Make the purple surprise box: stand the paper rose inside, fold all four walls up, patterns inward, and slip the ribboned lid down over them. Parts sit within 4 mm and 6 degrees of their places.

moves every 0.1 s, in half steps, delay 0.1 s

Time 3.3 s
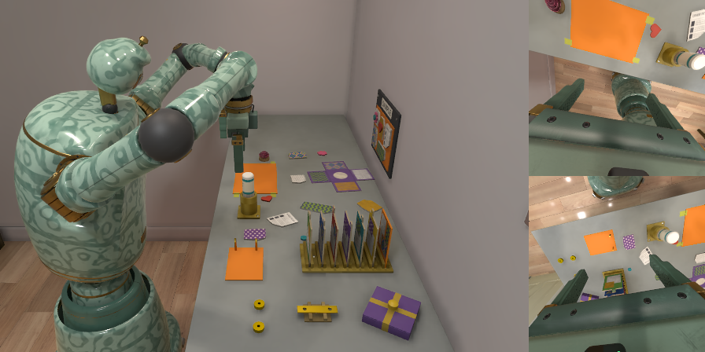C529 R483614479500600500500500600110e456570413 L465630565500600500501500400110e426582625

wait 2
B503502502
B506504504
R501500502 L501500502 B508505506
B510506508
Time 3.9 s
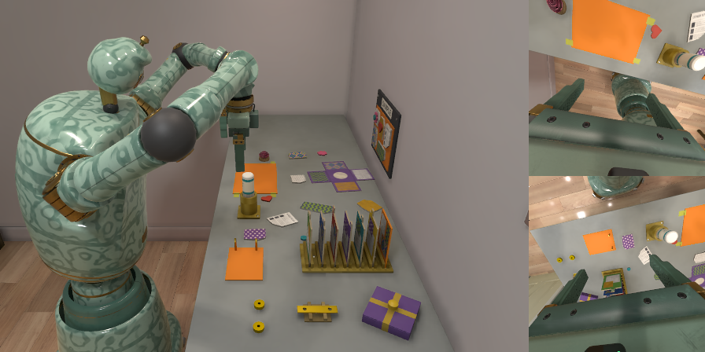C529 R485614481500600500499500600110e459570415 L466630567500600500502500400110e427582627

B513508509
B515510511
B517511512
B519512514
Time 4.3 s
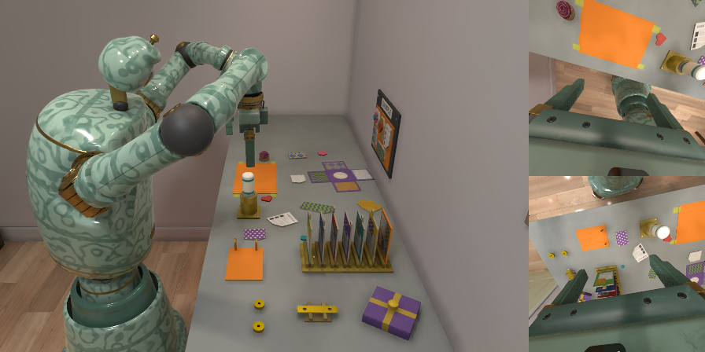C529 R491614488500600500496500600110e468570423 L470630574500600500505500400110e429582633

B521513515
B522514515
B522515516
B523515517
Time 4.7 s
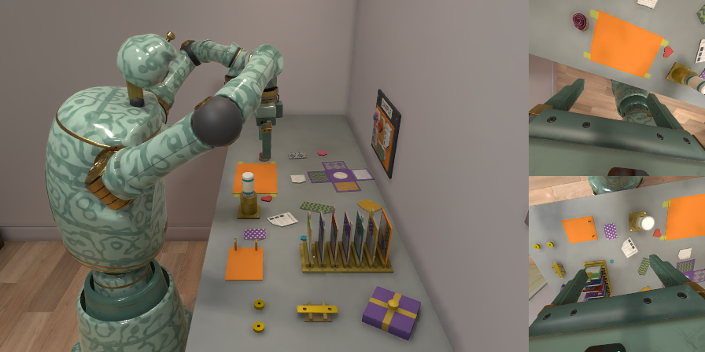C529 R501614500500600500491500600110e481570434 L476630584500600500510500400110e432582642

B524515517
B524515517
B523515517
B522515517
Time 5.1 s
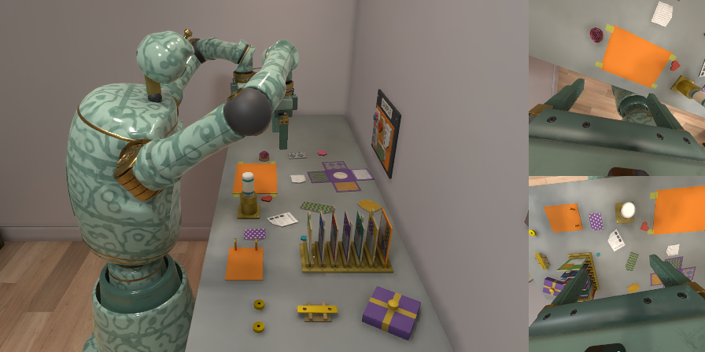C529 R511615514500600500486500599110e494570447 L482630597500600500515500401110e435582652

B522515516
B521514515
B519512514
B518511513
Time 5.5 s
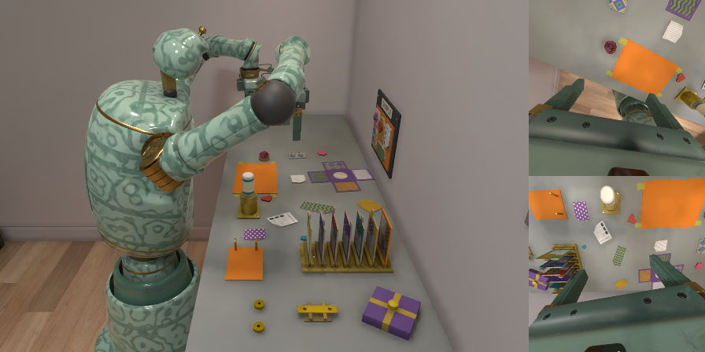C529 R519615528500600500481500598110e506570459 L486630609500600500520500402110e437582662

B516510511
B514509509
B511507508
B509506507
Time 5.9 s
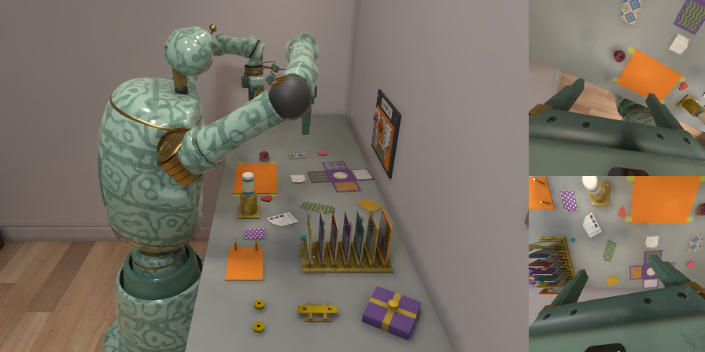C529 R525614537500600500478500598110e513570467 L489630617500600500523500403110e438582668

B506504505
B504502503
hold
hold
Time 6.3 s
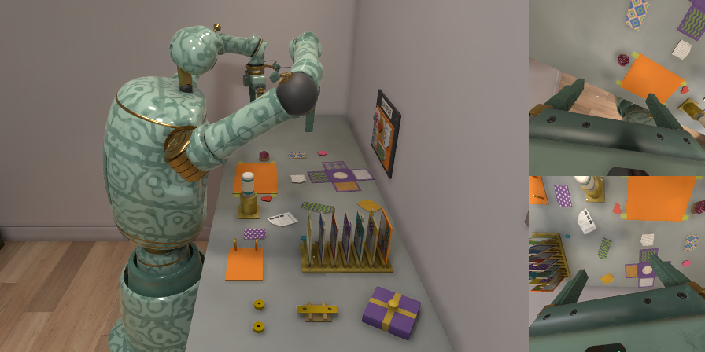C529 R527614541500600500477500597110e515570470 L490630620500600500524500403110e438582670

hold
hold
hold
L502508499500502500462
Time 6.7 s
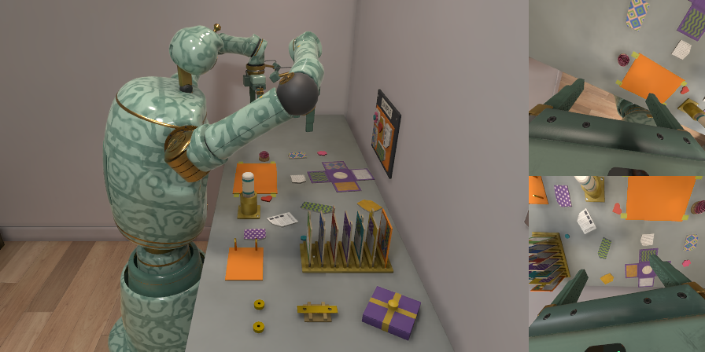C529 R527614541500600500477500597110e515570470 L490630620500600500524500403110e438582670

L503520498500504500500
L506538495500506500500
L509556496499510498500
L512572493500514497500
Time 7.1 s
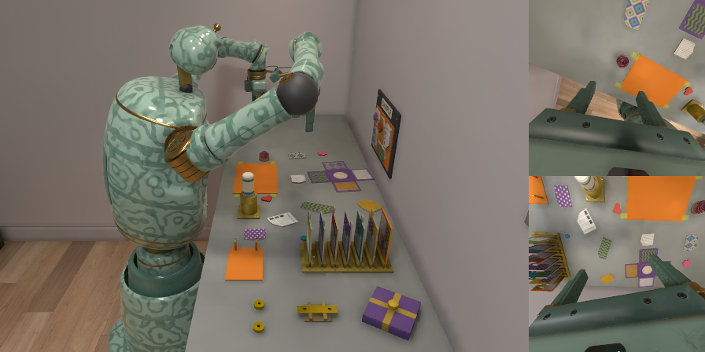C529 R527614540500600500477500597110e515570470 L491638619500600500519500402072e441586671

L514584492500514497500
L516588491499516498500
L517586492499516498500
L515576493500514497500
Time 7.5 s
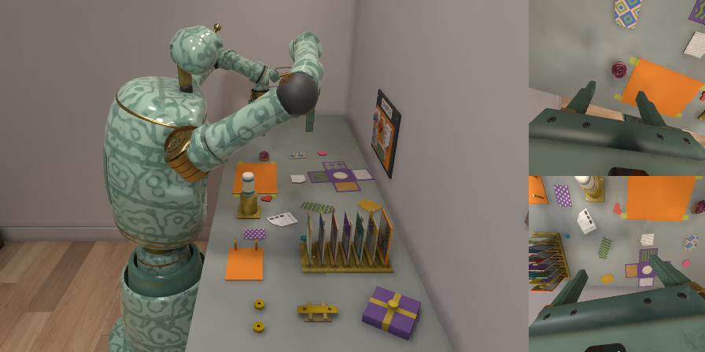C529 R527614540500600500477500597110e515570470 L495657618501600500507500400072e447595672

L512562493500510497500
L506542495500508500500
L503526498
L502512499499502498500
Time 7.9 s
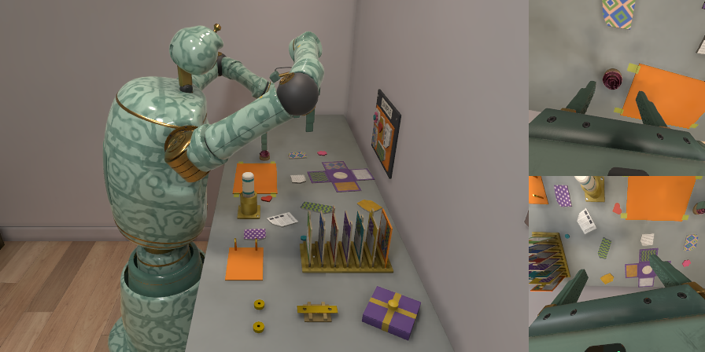C529 R527614540500600500477500597110e515570470 L497668617500600500501500400072e451600671

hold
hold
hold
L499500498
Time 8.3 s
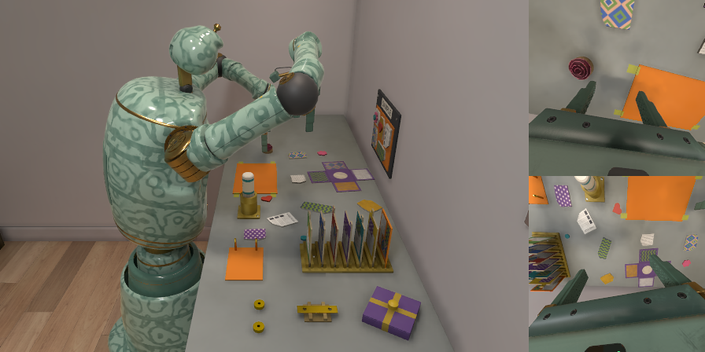C529 R527614540500600500477500597110e515570470 L497668617501600500501500400072e451601671

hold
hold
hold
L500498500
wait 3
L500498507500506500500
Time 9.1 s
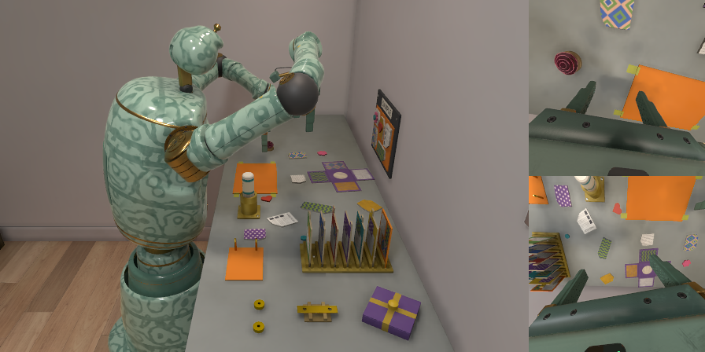C529 R527614540500600500477500597110e515570470 L497668616501600500501500400072e451601671

L502498519500512500500
L504498535500520500500
L509498548502528499500
L513498563502536499500
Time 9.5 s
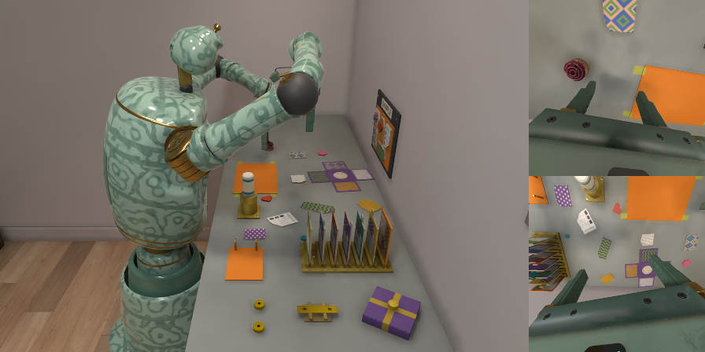C529 R527614540500600500477500597110e515570470 L498668624501600500486500401072e446603673

L513498570502542499500
L511498567502538499500
L508500554500532500500
L505500536500524500500
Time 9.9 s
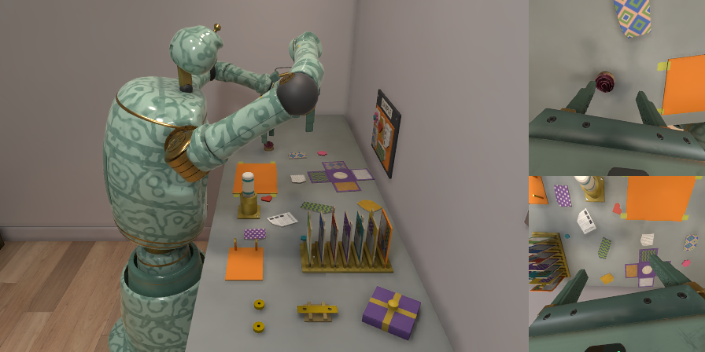C529 R527614541500600500477500597110e515570470 L501668638501600499459500409072e439606676

L504498522502514499500
L501498512502506499500
hold
hold
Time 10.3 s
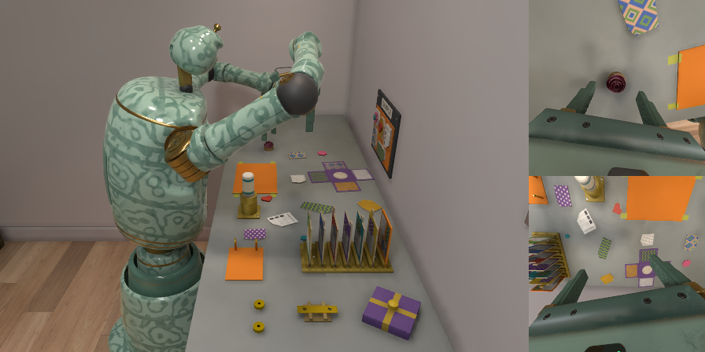C529 R527614540500600500477500597110e515570470 L501668641501600500453500412072e437607676

L500498500
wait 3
L499504498
L499510498
L498518501
L498526501
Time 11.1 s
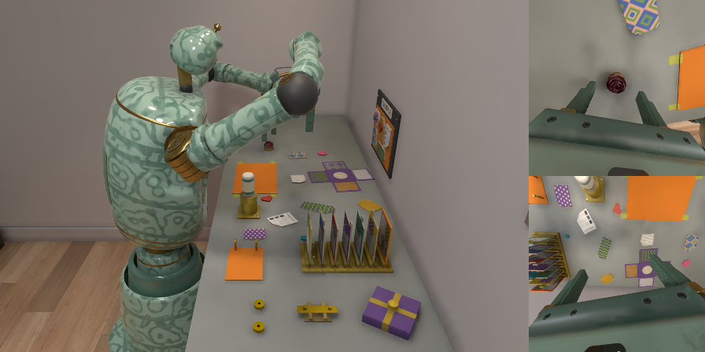C529 R527614540500600500477500597110e515570470 L501670641501600500453500412072e438607676

L498530501
L498532501
L498532501
L498528501
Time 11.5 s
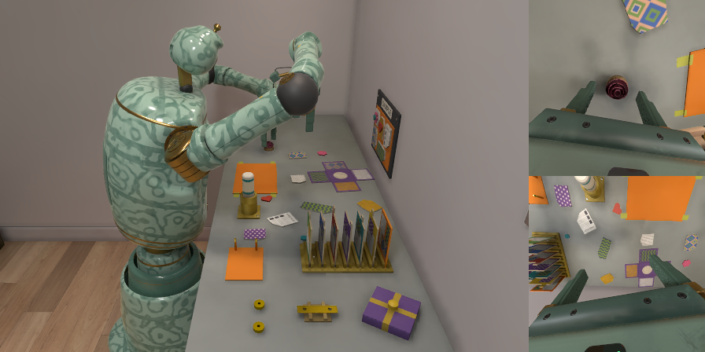C529 R527614540500600500477500597110e515570470 L501677641501600500453500412072e438610676

L497520500
L499512498
hold
L500500500
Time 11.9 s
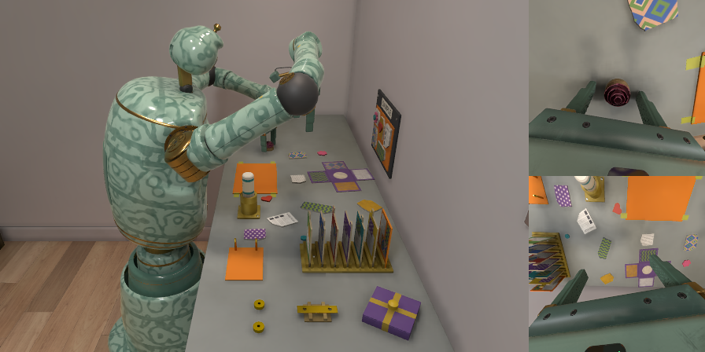C529 R527614540500600500477500597110e515570470 L501681641501600500453500412072e438611676

L500498500500500500464
hold
hold
hold
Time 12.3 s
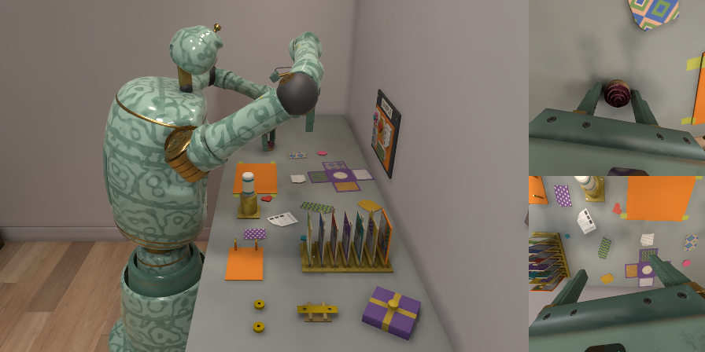C529 R527614540500600500477500597110e515570470 L501681642501600500453500412040e438611676

hold
hold
R500502500500504500490 L497492500
R506508501500508500500 L499484498500502500500
R510516503500512500500 L508476491500504500500e510484497
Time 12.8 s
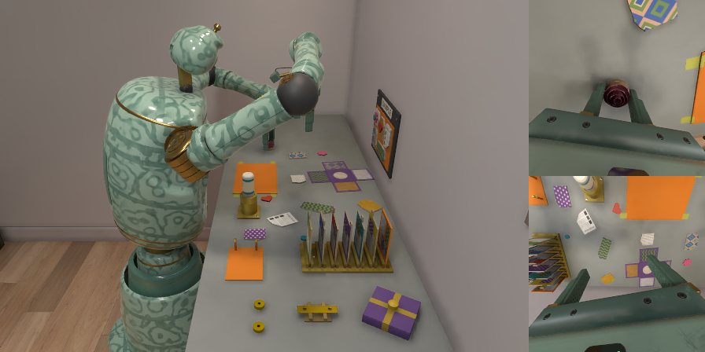C529 R527615541500600500480500598100e516570470 L501679641501600500452500412040e438611676

R515522503500518500500 L518472481500508500500
R521528504500524500500 L533470467501516502500
R522534506500528500500 L548474454500522500500
R525538506500528500500 L562484440500526500500
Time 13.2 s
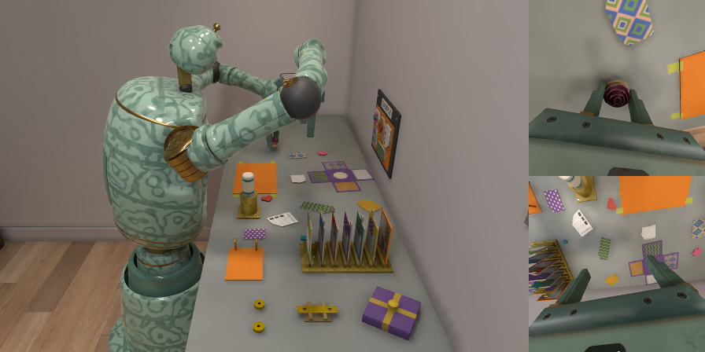C529 R532622542500600500497500600100e518574472 L508673635501600500443500418040e448607673

R525536506502530499500 L569492429500532500500
R525536506502530499500 L576496425500534500500
R525536506500530500500 L577498423499534498500
R523536507500530500500 L576498425499534498500
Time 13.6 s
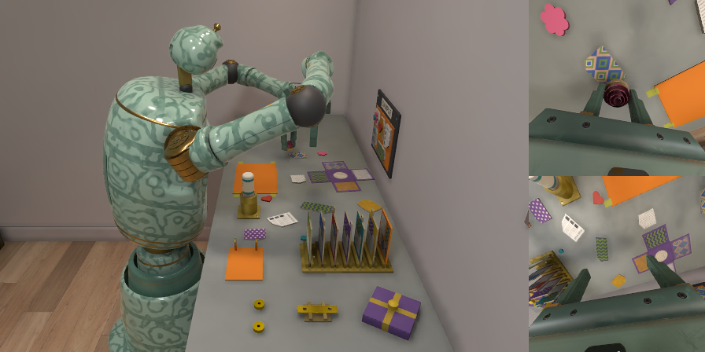C529 R537630543500600500520500598100e521579473 L525672619500600499424499435040e468606662

R523536507502530499500 L577498426500534497500
R525536506502530499500 L577498423500534497500
R525536506500530500500 L577498423499534498500
R525536506500530500500 L577500426499534498500
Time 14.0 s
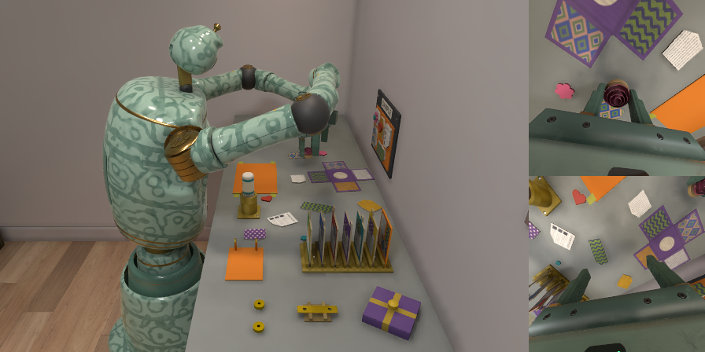C529 R543638545500600500542500591100e524584475 L542672602499600499410499456040e485609646

R523536507500528500500 L577502426500534497500
R523536507500528500500 L574504429499534496500
R524534505502528499500 L570508434499532496500
R519530505502526499500 L557512446500524497500
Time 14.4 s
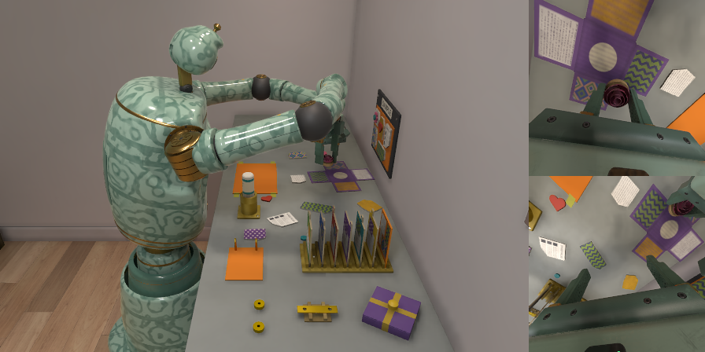C529 R549647546500600500561500579100e526590478 L558674587499600499402499481040e496613624

R516524505500522500500 L544512459500518497500
R511516504500514500500 L527510477500512497500
R504510502500508500500 L514508489500506497500
L505506496
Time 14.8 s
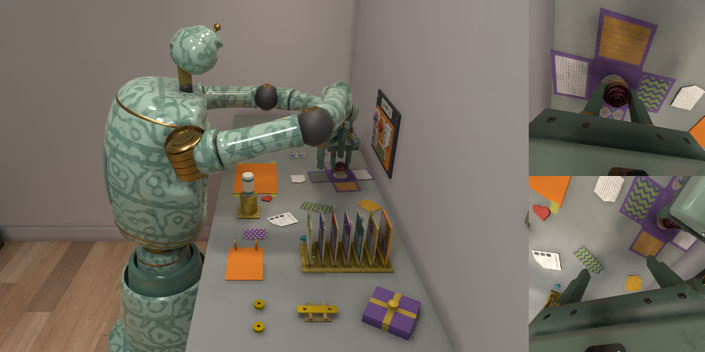C529 R552651547499600500570500571100e527592479 L565676580500600499400500490040e499616611

R500500500 L502502499
L500500500500500500500
hold
L498498501
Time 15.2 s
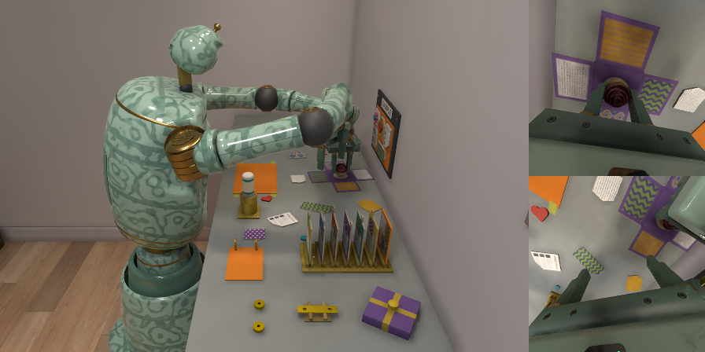C529 R552651547500600500570500571100e527593479 L565677580500600499400500491040e499616610

hold
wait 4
R497496500
hold
hold
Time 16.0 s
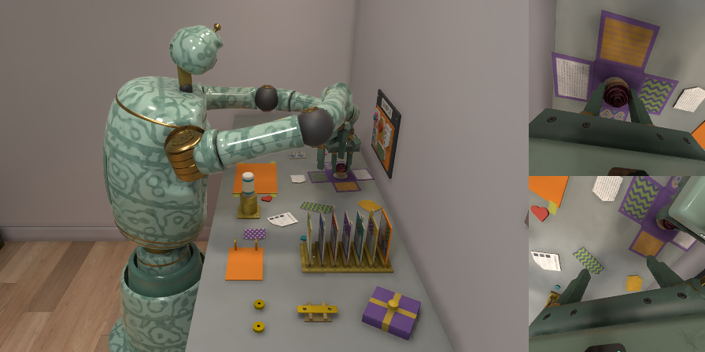C529 R552651547500600500570500571100e527592479 L565677580500600499400500490040e499616611

hold
L498502501
L500506503
L500510507
L502512509
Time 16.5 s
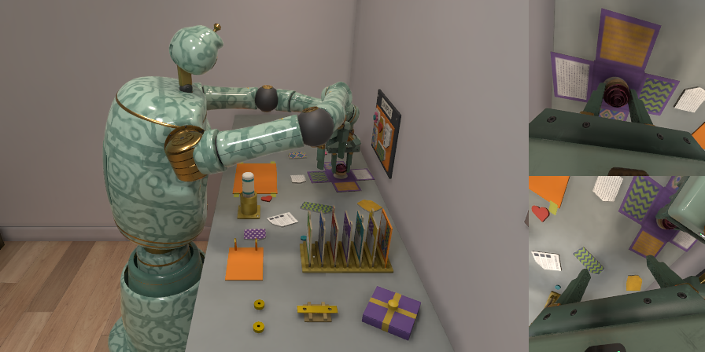C529 R552651547500600500570500571100e527592479 L565678581500600499400500491040e499617611

L500512507
L500510503
L500508500
L500506500500500500530
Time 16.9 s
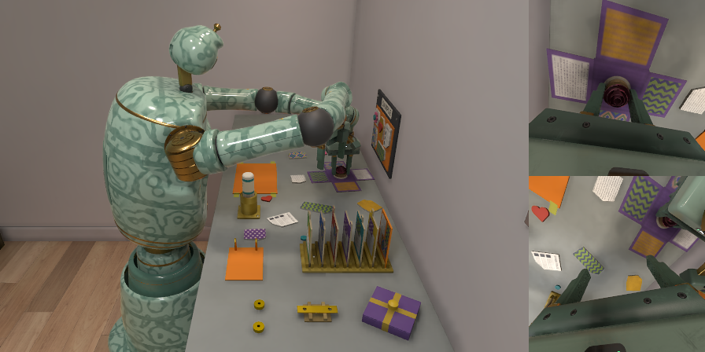C529 R552651547500600500570500571100e527592479 L566680582500600499400500491040e499619610

hold
hold
hold
hold
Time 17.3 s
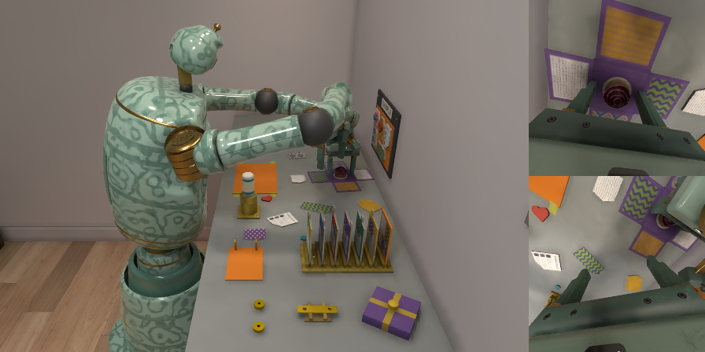C529 R552651547500600500570500571100e527592479 L566681582500600499400500491070e499619610

hold
R503504500499506498500 L499490498
R508510504499512498500 L497482500e500484507
R515520506500518500500 L498470501
R522528509502526499500 L498462507500500500530
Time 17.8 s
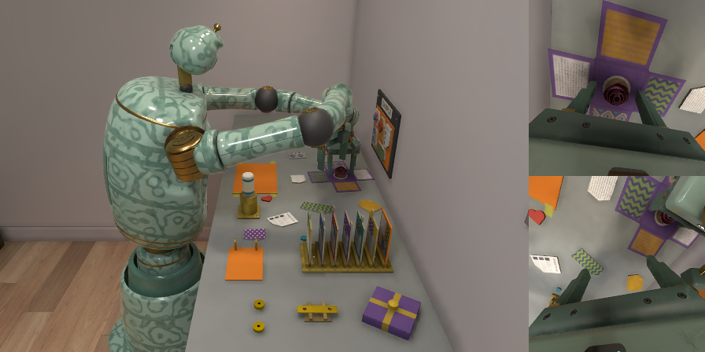C529 R554653548500600499576500565100e527594481 L566678582500600499400500490070e499616611

R527536509502534499500 L496458518
R534542512500540500500 L495460536
R537546515500542500500 L492472559
R535548513500542500500 L493486576
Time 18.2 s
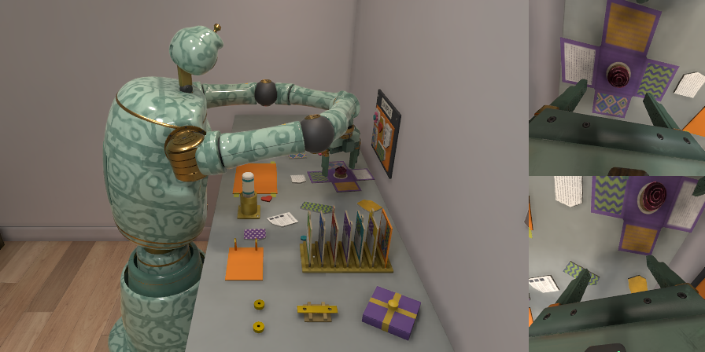C529 R561663550500600500591500541100e528601486 L565670590500600499400500491100e498612619

R533546513500540500500 L492502584
R530544510502536499500 L492516584503500500500
R523538507500526497500 L491526570
R516530505499518498500 L493528550e488510527
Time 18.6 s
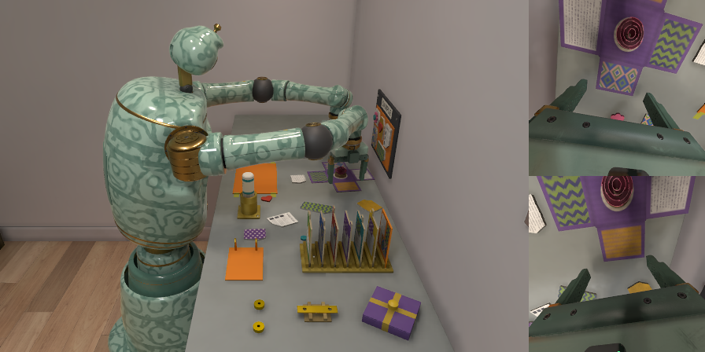C529 R568672552500600500599500515100e529608492 L563673608500600500400500490100e494614630

R508520504500510500500 L496522528
R501510502502504499500 L498512511
R500504500 L498506504
hold
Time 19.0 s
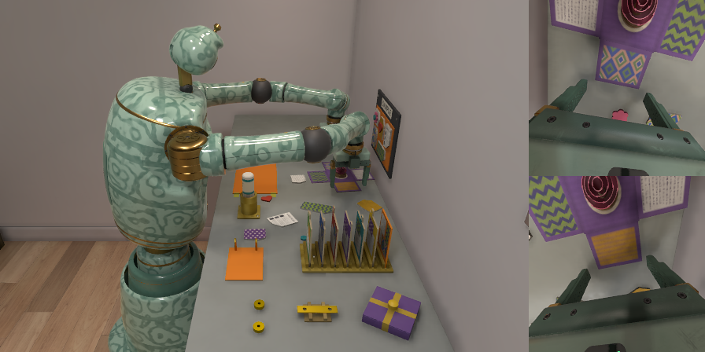C529 R569676553501600500599499510100e528610493 L563676612500600500400500491100e493616632

R498500501500500500500
L500500500
hold
R499498498
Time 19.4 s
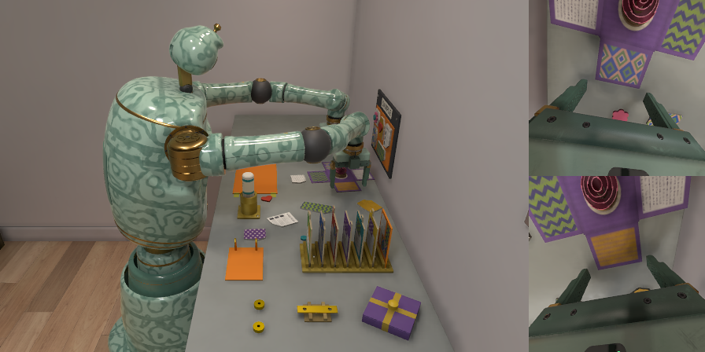C529 R569676553500600500599500510100e528611494 L563677612500600500400500490100e493616631

hold
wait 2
R500500497 L497502500
R501504494 L497504500
R501508492 L497508500500498500500
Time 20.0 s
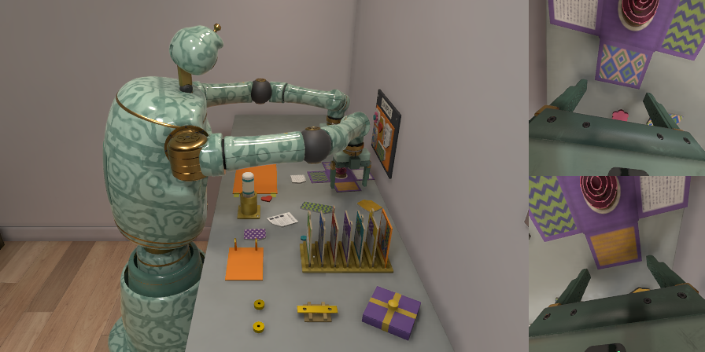C529 R569676552500600500599499510100e529611493 L563677612500600500400500491100e493616632

R503512490500502500500 L499512498
R504514489 L499516498
R506514491 L497516500
R502512493 L497512500
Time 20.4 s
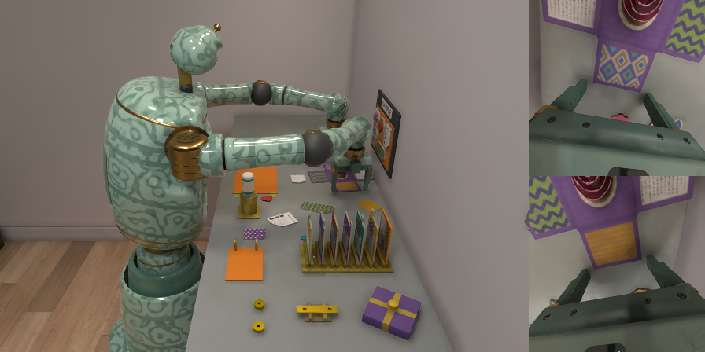C529 R570679550500600500600500509100e529613492 L562681612500600500401500490100e493618631

R500510497 L498510501
R499508498 L500506500
R499508498498500501500 L499504498
hold
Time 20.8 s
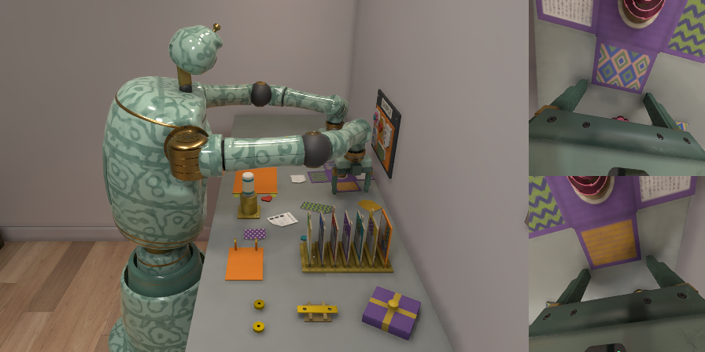C529 R570680550501600500600499509100e529613492 L562682612500600500401500490100e493619631

hold
R499504498 L502502499
R499500498500500500500 L502500499
hold
L499500498
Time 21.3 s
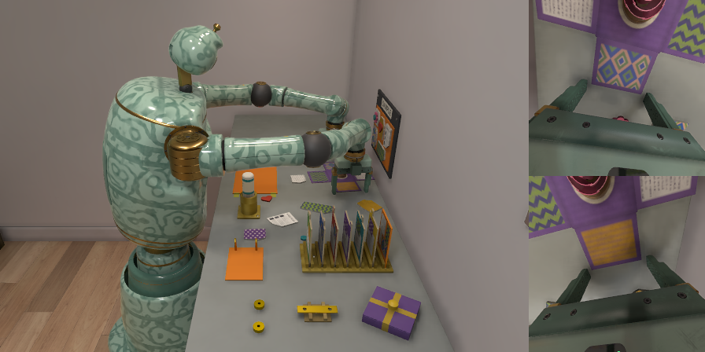C529 R570680550501600500600499509100e529613492 L562682612499600500401499490100e494619631

hold
hold
R500500500500500500483 L499500498500500500483
hold
hold
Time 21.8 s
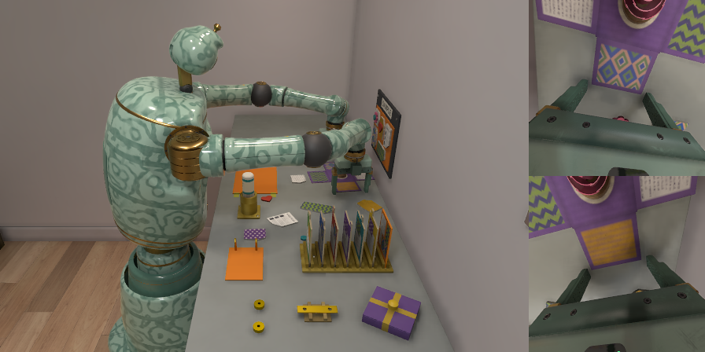C529 R571680550501600500600499509086e529613492 L562682612499600500401499490086e494619631

R497500500
hold
hold
R498496501494500499500 L500496500504500499500
R498492501489500498500 L499490498511500502500
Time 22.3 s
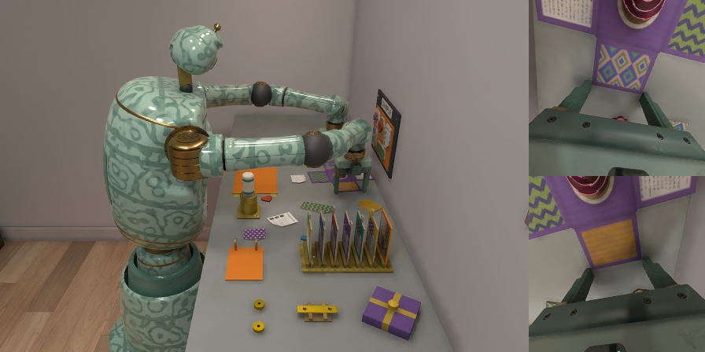C529 R570680550501600498600499509086e529613493 L562682612499600502400500490086e494619631

R497486502484500499500 L499486496516500501500
R498484504484500499500 L498484494516500501500
R498482501492500499500 L500482490508500501500
R498482497 L499482483
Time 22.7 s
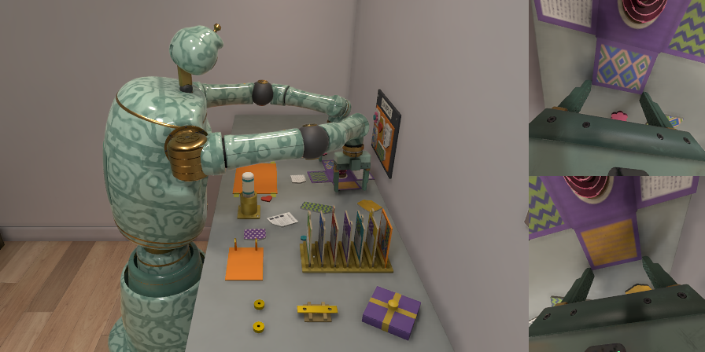C529 R570677550502599487600499509086e527610499 L562679611498599512401499490086e495616627

R497484487 L499484473
R499486478 L499486466
R497488470 L499488456
R499488463503500500500 L500490450
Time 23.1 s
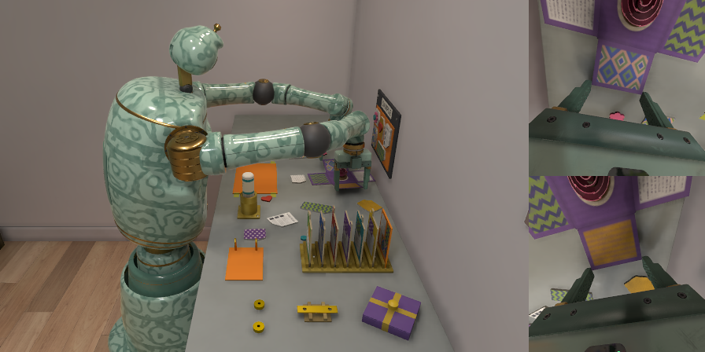C529 R570675545502599487600499509086e528607493 L562676605498599512401499490086e496615624

R499490456 L499492446496500498500
R496492452 L498492441
R491492449 L494494439
R487492450 L487494440e504488482
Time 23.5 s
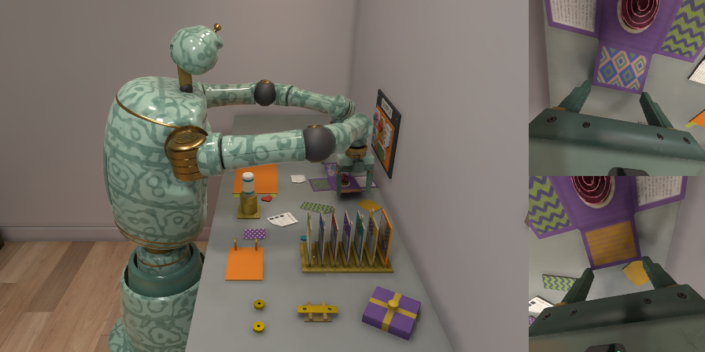C529 R570673534503599488600498509086e529605482 L562675593498599511401499489086e498614618

R473494455503500500500 L472494446497502500500
R459494466 L458496459
R451492482 L449496476497502500500
R446492496 L446496488
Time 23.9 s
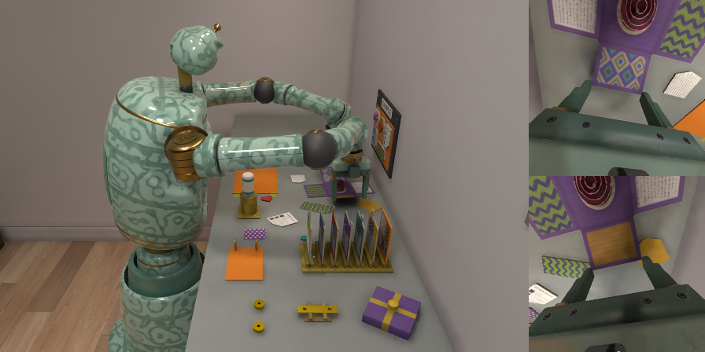C529 R562673527503599489600498510086e528603470 L554674584499599510401500489086e497611621

R448494502 L448496494
R454494502504500502500 L454496495497502500500
R461494502 L460496498
R466492505 L468494497498502501500
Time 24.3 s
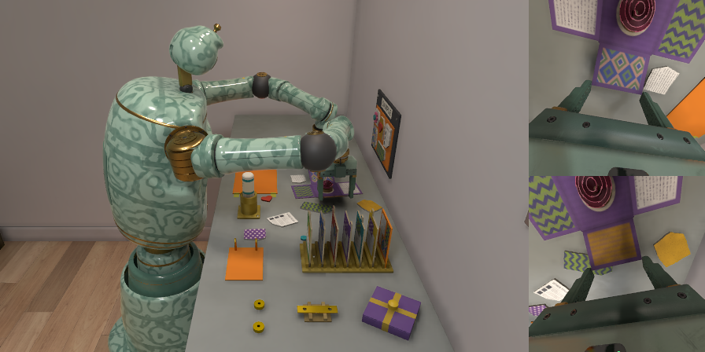C529 R552672527503599490600498510086e527602466 L544673583499600509401500489086e494609629

R476490508504502502500 L478492497496502501500
R484488509504502502504 L486492495
R491484512506500501500 L492492493
R496480518508500501500 L497492492497500500500
